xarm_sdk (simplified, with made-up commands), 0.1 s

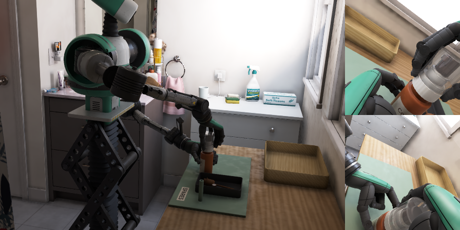R 441 -46 985, 1 1 -100, 41 91 1, 40, tips 15 21 124, 21 76 125, 3 74 126, -12 68 121, -27 71 109. L 438 -38 914, 40 -86 -32, -91 -42 -1, 45, tips 15 -17 124, 24 -77 125, 6 -77 125, -10 -43 56, -22 -42 51. Base. Camera 657 -1541 1529, -23 94 -27, 97 25 4
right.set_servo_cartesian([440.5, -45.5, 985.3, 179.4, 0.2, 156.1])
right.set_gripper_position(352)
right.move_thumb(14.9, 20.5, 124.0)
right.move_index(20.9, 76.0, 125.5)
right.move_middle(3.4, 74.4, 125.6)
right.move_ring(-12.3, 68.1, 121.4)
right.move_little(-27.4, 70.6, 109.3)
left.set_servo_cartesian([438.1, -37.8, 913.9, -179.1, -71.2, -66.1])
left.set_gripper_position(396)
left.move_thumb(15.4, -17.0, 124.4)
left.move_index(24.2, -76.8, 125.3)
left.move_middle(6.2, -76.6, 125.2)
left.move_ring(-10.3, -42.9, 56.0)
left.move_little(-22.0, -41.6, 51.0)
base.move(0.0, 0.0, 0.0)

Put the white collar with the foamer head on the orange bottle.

right.set_servo_cartesian([439.6, -45.3, 983.3, 179.7, 0.3, 141.0])
right.set_gripper_position(221)
right.move_thumb(18.4, 52.7, 113.3)
right.move_index(19.9, 54.8, 120.3)
right.move_middle(4.1, 62.7, 122.1)
right.move_little(-27.3, 70.4, 109.3)
left.set_servo_cartesian([438.6, -37.9, 913.2, -178.9, -71.2, -66.3])
left.set_gripper_position(261)
left.move_thumb(18.1, -59.6, 108.8)
left.move_index(21.9, -54.5, 119.9)
left.move_middle(5.5, -56.2, 119.0)
left.move_ring(-10.7, -42.4, 55.6)
left.move_little(-21.3, -40.8, 51.6)
